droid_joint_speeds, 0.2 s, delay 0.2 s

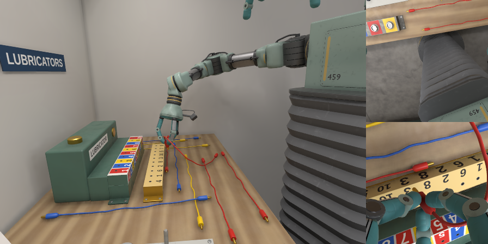R joints 80 72 -97 101 101 -63 18, 502 -412 117, 31 18 -93, 82 44 36, 11, tips 0 -17 147, 12 0 144, -12 1 144. L joints 129 9 -85 85 -97 129 -53, 382 -23 518, 0 0 -100, 0 -100 0, 142, tips 0 82 147, 71 -41 147, -71 -41 147. Torso joints 478. Base. Camera 761 344 384, -39 -89 -23, -91 41 -3

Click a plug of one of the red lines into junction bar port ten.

[-0.25, 0.14, 0.06, 0.10, -1.06, 0.54, 1.06, 1.00, 0.000, 0.000, 0.000, 0.000, 0.000, 0.000, 0.000, 0.000, 0.000, 0.00, 0.00, 0.00, 0.00, 0.00, 0.00, -0.01, 0.00, 0.000, 0.000, 0.000, 0.000, 0.000, 0.000, 0.000, 0.000, 0.000, 0.000, 0.000, 0.000, 0.00]
